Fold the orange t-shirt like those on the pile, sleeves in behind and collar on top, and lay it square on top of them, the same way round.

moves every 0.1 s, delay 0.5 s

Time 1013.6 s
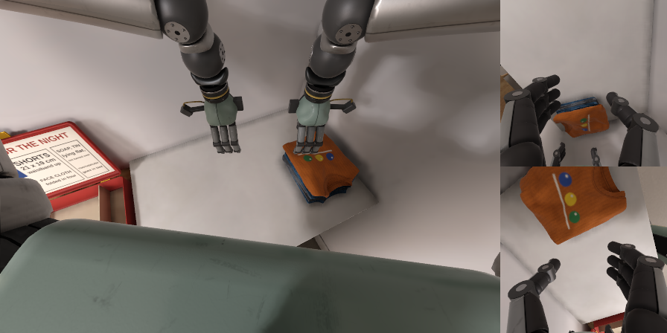C559 R536600333501600501498501400077t500452645i523547647m500547647r477547647e598506296 L482600335509600501502499600076t500547645i523454647m500454647r477454647e407505313

R497499492t500493500i500506500m500506500r500506500 L493499494t500507500i500493500m500494500r500494500
Rt500490500i500510500m500510500r500510500 L496499497t500510500i500490500m500490500r500490500
Rt500489500i500511500m500511500r500511500 Lt500512500i500489500m500489500r500489500
R500500499t500488499i500512499m500512499r500512499 Lt500512499i500489499m500488499r500488499
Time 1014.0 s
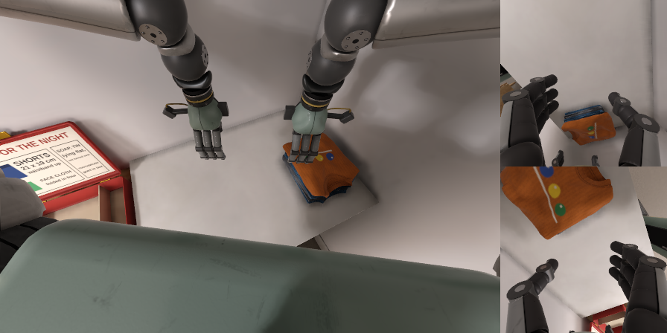C559 R532599327498600501494501400083t500449645i523550647m500550647r477550647e599507295 L474599331505600500506500600082t500550645i523451647m500451647r477451647e401505309

Rt500487499i500512499m500511499r500511499 Lt500511500i500489500m500488500r500489500
Rt500488500i500508501m500508501r500511500 Lt500513499m500492500r500489499
Ri500506501m500505501r500507500 Lt500509500i500493500m500494501r500494500
Rt500496500i500504500m500505500r500504500 L501499499i500495500m500496500r500495500
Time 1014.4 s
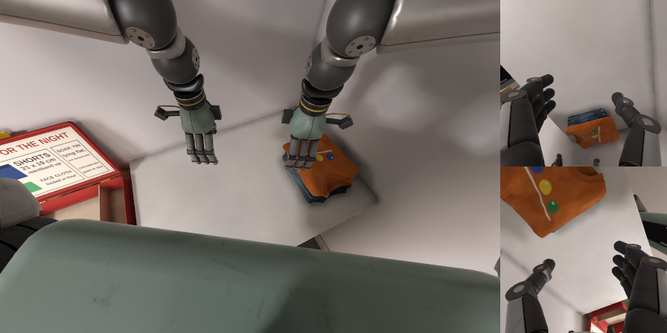C559 R531599325497600500492500400098t500442645i523557647m500557647r477557647e599506295 L471599329504600500508500600096t500558646i523443647m500443647r477443647e400505308

Rt500498500 Lt500503500m500497500r500498500
hold
L501500498
hold
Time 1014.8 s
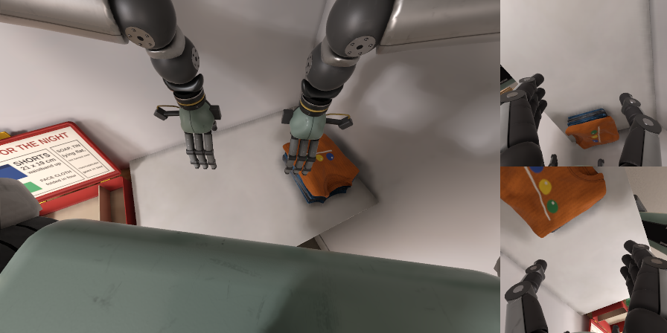C559 R531599324497600500492500400125t500428645i523571647m500571647r477572647e599506295 L471599329504600500508500600124t500571645i523430647m500430647r477429647e400505308

hold
L500499499
hold
hold
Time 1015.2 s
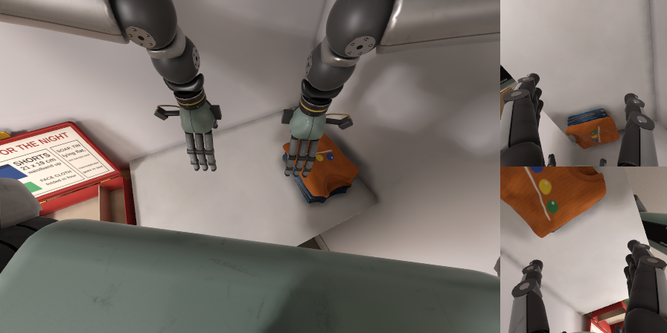C559 R531599324497600500492500400126t500424645i523574647m500574647r477574647e599506295 L471599329504600500508500600126t500576645i523426647m500426647r477426647e400505309

hold
hold
hold
hold
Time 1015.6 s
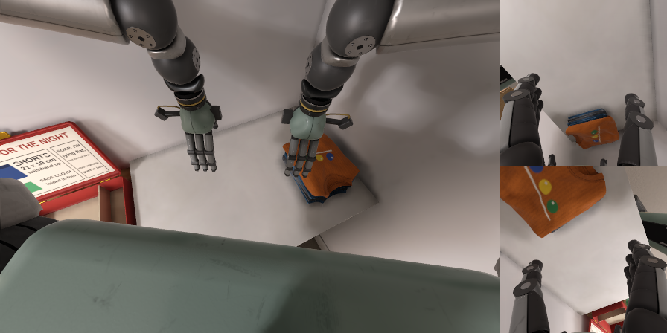C559 R531599324497600500492500400126t500424645i523574647m500574647r477574647e599506295 L471599329504600500508500600126t500576645i523426647m500426647r477426647e400505309

hold
hold
hold
hold
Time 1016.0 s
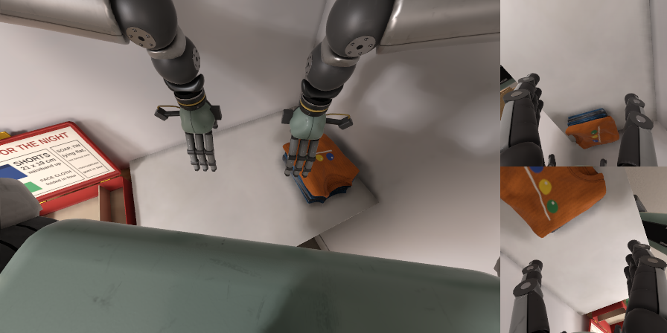C559 R531599324497600500492500400126t500424645i523574647m500574647r477574647e599506295 L471599329504600500508500600126t500576645i523426647m500426647r477426647e400505309

done
